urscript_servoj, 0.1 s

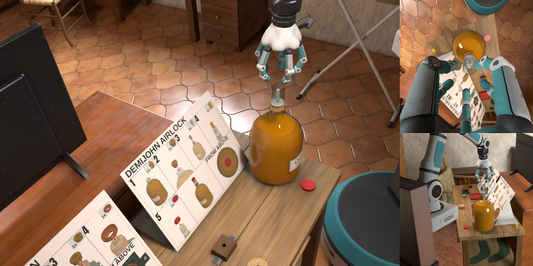R joints -2 17 103 0 56 -59, 585 23 396, 6 0 -100, 49 87 3, 60, tips 0 -37 146, 36 -12 146, 22 32 146, -22 30 146, -34 -11 146. Torso joints 785. Base. Camera 886 904 1033, -5 -73 -68, -98 16 -10
servoj([-0.0395, 0.2940, 1.8057, 0.0030, 0.9810, -1.0220])
rq_move(158)
set_thumb([0.000, -0.037, 0.146])
set_index([0.036, -0.012, 0.146])
set_middle([0.022, 0.032, 0.146])
set_ring([-0.022, 0.030, 0.146])
set_little([-0.034, -0.011, 0.146])
set_torso([0.785])
set_base([0.000, 0.000, 0.0000])

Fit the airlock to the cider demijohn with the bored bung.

servoj([0.0059, 0.1963, 1.8901, -0.0033, 0.8638, -1.0117])
rq_move(148)
set_thumb([0.000, -0.041, 0.147])
set_index([0.038, -0.012, 0.146])
set_middle([0.024, 0.034, 0.146])
set_ring([-0.024, 0.033, 0.147])
set_little([-0.038, -0.012, 0.147])
set_base([0.000, 0.000, 0.0002])
